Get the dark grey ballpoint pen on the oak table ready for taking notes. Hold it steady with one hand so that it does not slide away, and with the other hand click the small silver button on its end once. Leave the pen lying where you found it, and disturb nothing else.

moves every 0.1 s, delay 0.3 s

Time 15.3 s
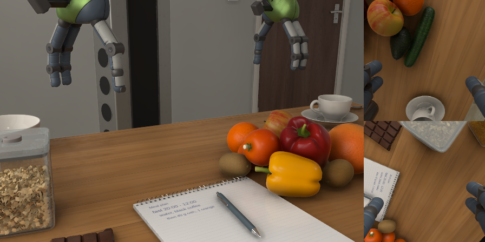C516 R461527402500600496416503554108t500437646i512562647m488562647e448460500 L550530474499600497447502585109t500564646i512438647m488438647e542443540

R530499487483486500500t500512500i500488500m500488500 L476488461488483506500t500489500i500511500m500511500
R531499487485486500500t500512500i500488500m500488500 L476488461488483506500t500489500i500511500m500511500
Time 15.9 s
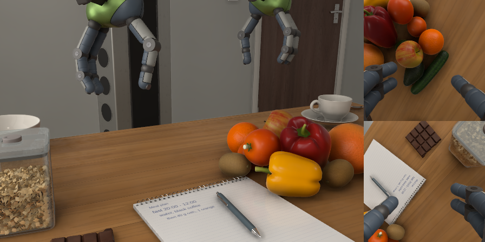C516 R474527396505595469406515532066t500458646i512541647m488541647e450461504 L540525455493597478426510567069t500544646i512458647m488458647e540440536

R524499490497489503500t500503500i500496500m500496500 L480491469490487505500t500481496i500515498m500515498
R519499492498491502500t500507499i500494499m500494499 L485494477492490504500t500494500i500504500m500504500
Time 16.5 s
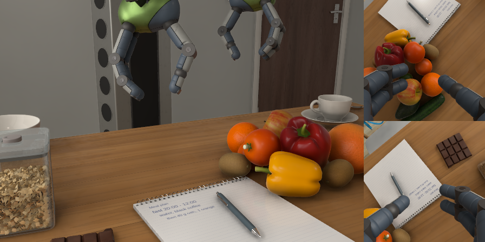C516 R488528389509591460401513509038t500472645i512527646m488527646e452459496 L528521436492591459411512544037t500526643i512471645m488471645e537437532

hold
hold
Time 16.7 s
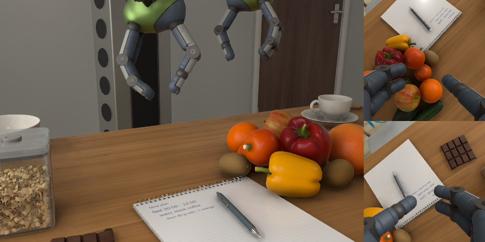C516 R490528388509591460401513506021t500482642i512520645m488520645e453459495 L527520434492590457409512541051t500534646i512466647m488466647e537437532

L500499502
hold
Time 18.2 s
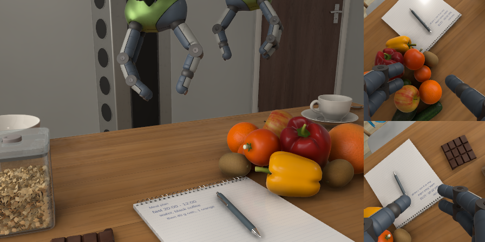C516 R490527388509591460401513506036t500473646i512526647m488526647e453459495 L527520434492589456409512540055t500537645i512465646m488465646e537438533

Re500513500 Le500515503
Re500515500 Le500518503
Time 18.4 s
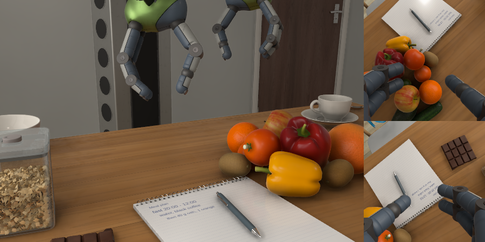C516 R490527388509591460401513506036t500473646i512526647m488526647e453460495 L527520434492589456409512540055t500537645i512465646m488465646e537439533

Re500517500 Le500520504
R500498502e500519500 Le500522504
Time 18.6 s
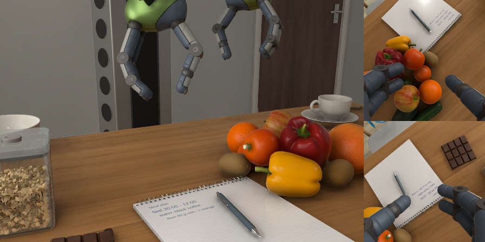C516 R490527388509591460401513506036t500473646i512526647m488526647e453461495 L527520434492589456409512540055t500537645i512465646m488465646e537441534

R500498502e500521500 Le500524504
Re500523500 Le500525503
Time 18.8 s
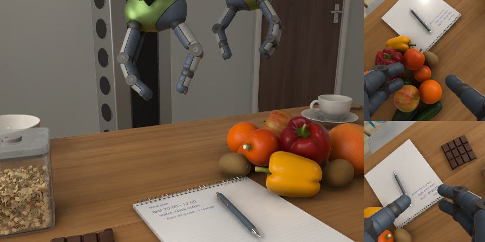C516 R490527388509591460401513506036t500473646i512526647m488526647e453464496 L527520434492589456409512540055t500537645i512465646m488465646e537444535

Re500524499 L500498501e500526502
Re500525499 Le500527502
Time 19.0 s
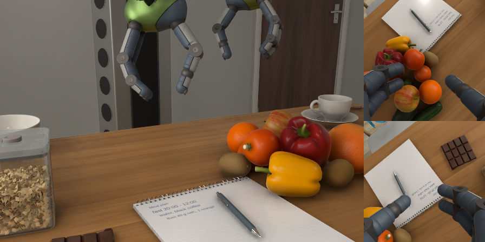C516 R490527388509591460401513506036t500473646i512526647m488526647e453467496 L527520434492589456409512540055t500537645i512465646m488465646e536448536

R500498501500499500500e500526498 Le500527501
Re500526497 Le500527501
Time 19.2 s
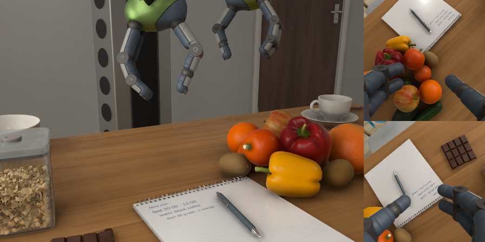C516 R490527388509591460401513506036t500473646i512526647m488526647e453471497 L527520434492589456409512540055t500537645i512465646m488465646e536453537

Re500526497 Le500526500
Re501526497 Le500526499
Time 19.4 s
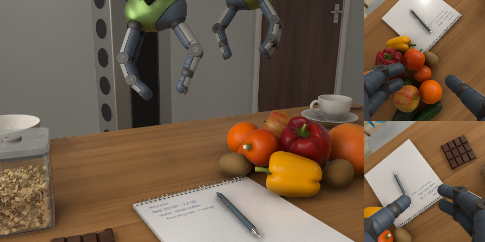C516 R490527388509591460401513506036t500473646i512526647m488526647e453475497 L527519434492589456409512540055t500537645i512465646m488465646e536457537

Re501526496 Le500526498
Re501526496 Le500525498
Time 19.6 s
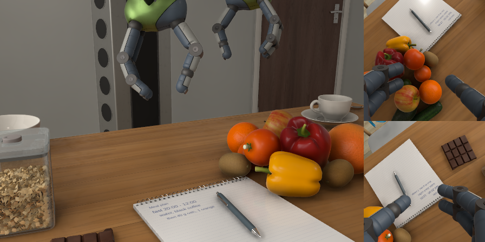C516 R490527388510591460401513505036t500473646i512526647m488526647e453479497 L527519434492589456409512540055t500537645i512465646m488465646e536462538

Re501525495 Le500524497
Re501525495 Le501523496
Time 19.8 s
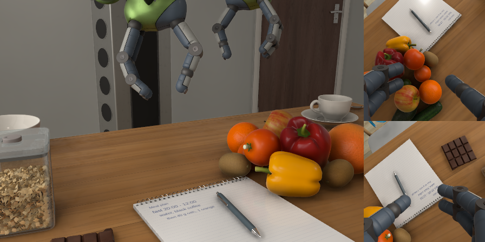C516 R490527388510591460401513505036t500473646i512526647m488526647e453484497 L527519434492589456409512540055t500537645i512465646m488465646e536467538

Re501525494 Le501523496
Re501525493 Le501523495
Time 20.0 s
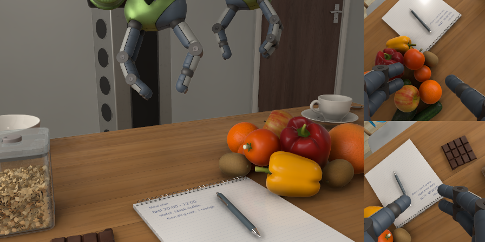C516 R490527388510591460401513505036t500473646i512526647m488526647e453488496 L527519434492589456409512540055t500537645i512465646m488465646e536471538

Re501525492 Le501523495
Re502525492 Le501523494
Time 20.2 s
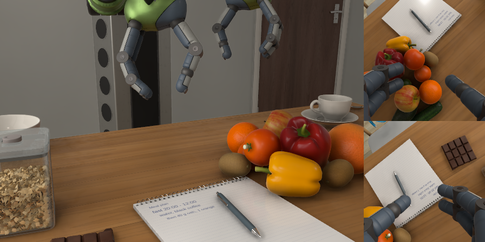C516 R490527388510591460401513505036t500473646i512526647m488526647e453493496 L527519434492589456409512540055t500537645i512465646m488465646e536476538

Re502525491 Le501522494
Re502524491 Le501522494
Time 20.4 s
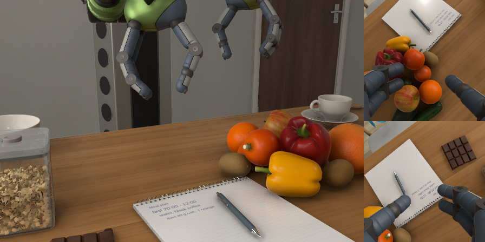C516 R490527388510591460401513505036t500473646i512526647m488526647e453497495 L527519434492589456409512540055t500537645i512465646m488465646e536480537

R500500502e502524491 Le501521493
Re502524490 L500500502e501521493
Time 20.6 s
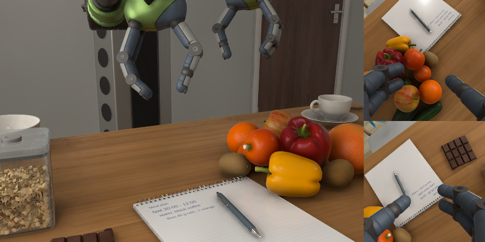C516 R490527388510591460401513505036t500473646i512526647m488526647e453501494 L527519434492589456409512540055t500537645i512465646m488465646e536484536

Re502522490 Le501519493
Re502518490 Le501516494
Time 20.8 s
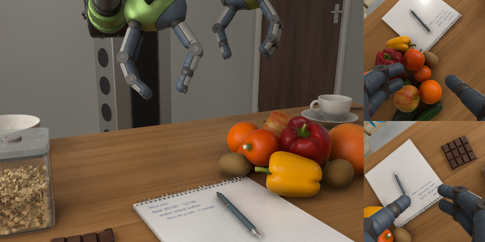C516 R490527388510591460401513505036t500473646i512526647m488526647e453505492 L527519434492589456409512540055t500537645i512465646m488465646e537488536

Re502515492 Le501513494
Re501512493 Le501510495
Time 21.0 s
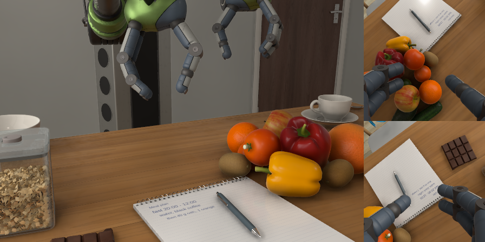C516 R490527388510591460401513505036t500473646i512526647m488526647e454510491 L527519434492589456409512540055t500537645i512465646m488465646e537491535

Re501511493 Le501509495
R500499501
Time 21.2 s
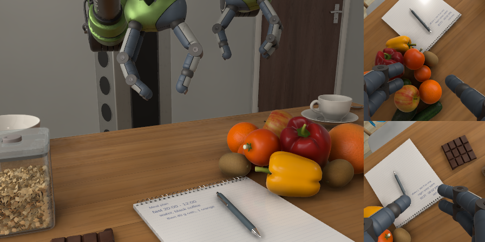C516 R490527388510591460401513505036t500473646i512526647m488526647e454513490 L527519434492589456409512540055t500537645i512465646m488465646e537495534

Re501507495 Le500505497
hold
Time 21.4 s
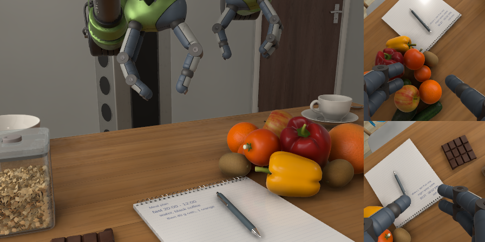C516 R490527388510591460401513505036t500473646i512526647m488526647e454516489 L527519434492589456409512540055t500537645i512465646m488465646e537497533

hold
hold
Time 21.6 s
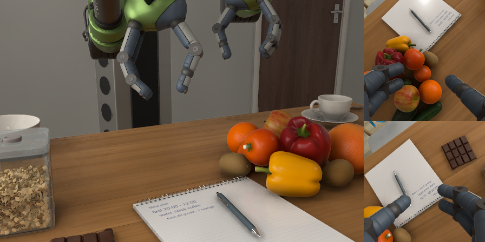C516 R490527388510591460401513505036t500473646i512526647m488526647e454517488 L527519434492589456409512540055t500537645i512465646m488465646e537498532

hold
R503501499500499501500 L498501496499498500500
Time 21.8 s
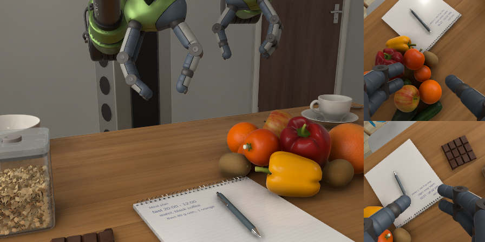C516 R490527388510591460401513505036t500473646i512526647m488526647e454518487 L527520434492589456409512540055t500537645i512465646m488465646e537499532

R507502497501497501500 L494501490497496501500
R515502493503494503500 L488499479495492503500
R521502489504491504500 L482498471492488504500
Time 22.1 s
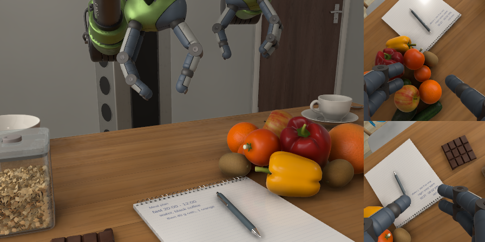C516 R490527388510591460401513505036t500473646i512526647m488526647e454518487 L527519434492589456409512540055t500537645i512465646m488465646e537499532

R526502487506489506500 L478497465490486505500
R528502486508487507500 L476499464489485506500
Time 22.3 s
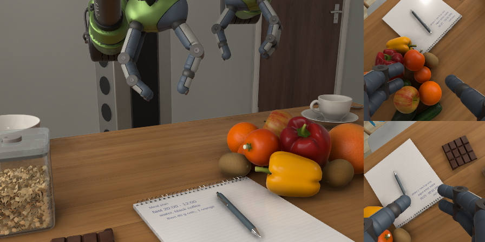C516 R491528388509592461401512504036t500473646i512526647m488526647e455518486 L526520433493589455408512538055t500537645i512465646m488465646e537499532

R529502486511487508500 L477501463488485506500
R529502486512487508500 L476504464488484506500
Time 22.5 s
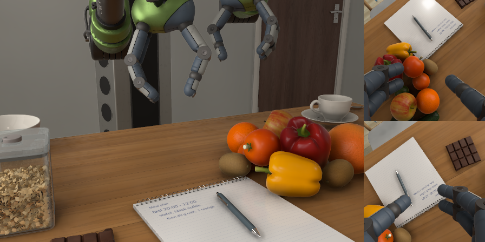C516 R494528386509593463400510500036t500473646i512526647m488526647e456516483 L524519428493587451406511532055t500537645i512465646m488465646e535498531

R529503486514487509500 L477508464488484506500
R528504486515486509500 L477511465488485506500
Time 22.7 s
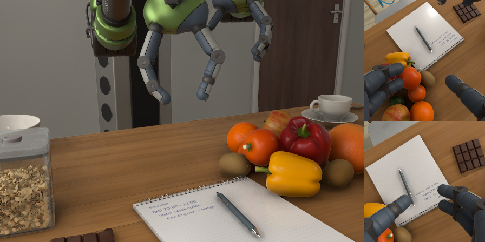C516 R499529384508594468400506493036t500473646i512526647m488526647e459513477 L520519422495584446403510524055t500537645i512465646m488465646e533497530

R526505488514487508500 L480514469489486505500
R522505490513489507500 L483515474491488504500
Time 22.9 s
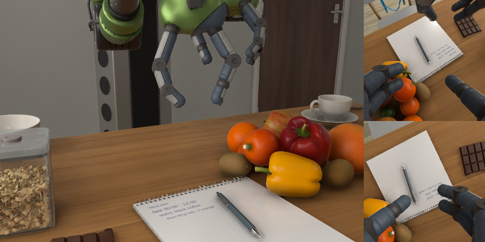C516 R504529381505597475401502486036t500473646i512526647m488526647e462509470 L516520415498580440401508514055t500537645i512465646m488465646e531497529

R516504494510492505500 L488514483493490503500
R511502497507495503500 L491510490495494502500
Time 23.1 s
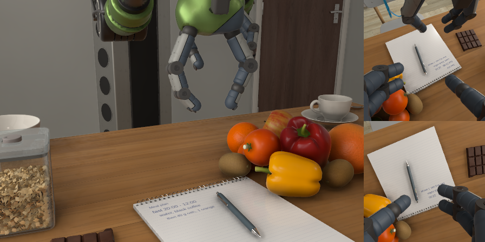C516 R509530379502599484402498478036t500473646i512526647m488526647e466503462 L512521409501576435400505505055t500537645i512465646m488465646e529496529

R505501499 L496505496
L498501499498499501500
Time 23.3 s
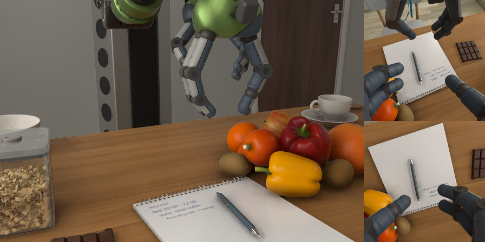C516 R513532377498600492404496471036t500473646i512526647m488526647e470496456 L509524403504573431400502497055t500537645i512465646m488465646e527496528

hold
hold
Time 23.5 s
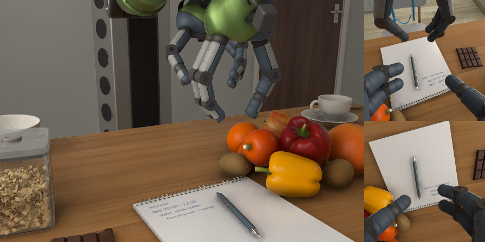C516 R514532376496600496406495468036t500473646i512526647m488526647e472491452 L508526401506571430400501493055t500537645i512465646m488465646e526495528

hold
hold
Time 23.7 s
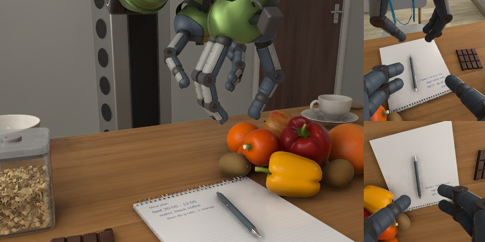C516 R515533376495600498406495466036t500473646i512526647m488526647e473490452 L507527400506570429400500491055t500537645i512465646m488465646e525495528

L500500502
R500503502e501503498 L500504502e500504498
R500511502e501511498 L500511502e500512498
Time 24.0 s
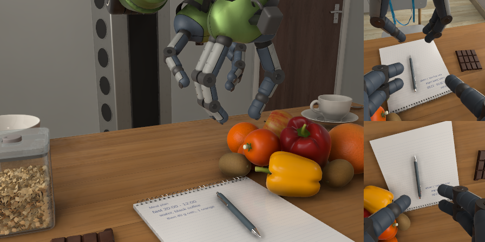C516 R515533376495600498406495466036t500473646i512526647m488526647e473490452 L507527400506569428400500491055t500537645i512465646m488465646e525495528

R500520502e501519498 L500521502e500520498
R500528501e501523499 L500528501e500524498
R500529501e501524499 L500530501e500525498
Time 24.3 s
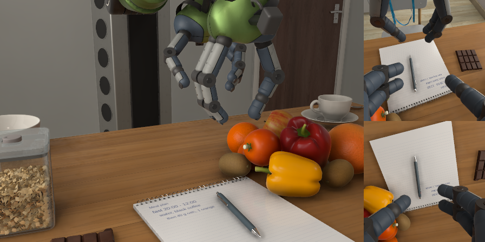C516 R515533376496600498406495466036t500473646i512526647m488526647e473491452 L507527400506569428400500491055t500537645i512465646m488465646e525496528

R500529501e501524499 L500528501e500525498
R500526502e501524499 L500526502e500525498
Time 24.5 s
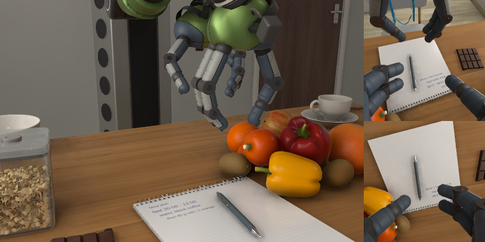C516 R515536376495600498406495466036t500473646i512526647m488526647e473494452 L507530400506569428400500491055t500537645i512465646m488465646e525499528

R500524502e501524498 L500525502e500524498
R500524502e501524498 L500524502e500524498
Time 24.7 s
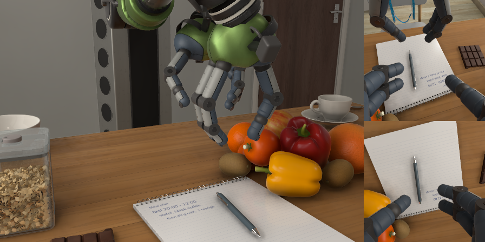C516 R515542376495600498406495466036t500473646i512526647m488526647e473498452 L507536400506569428400500491055t500537645i512465646m488465646e525503528

R500522502e501523498 L500522502e500524498
R500517501e501521497 L500517501e500523498
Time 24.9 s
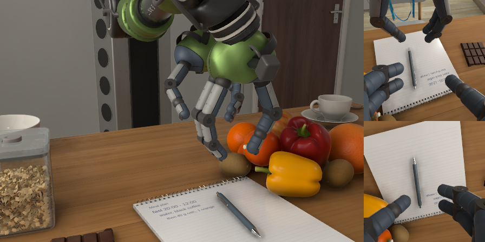C516 R515546376495600498406495466036t500473646i512526647m488526647e473503452 L507540400506569428400500491055t500537645i512465646m488465646e525508528

hold
hold
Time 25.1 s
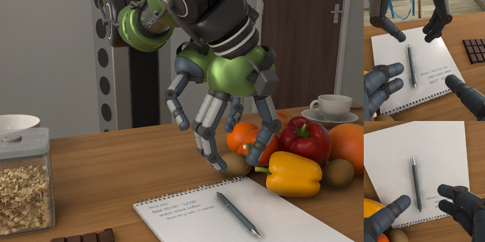C516 R515551376495600498406495466036t500473646i512526647m488526647e473507452 L507545400506569428400500491055t500537645i512465646m488465646e525512528

hold
hold
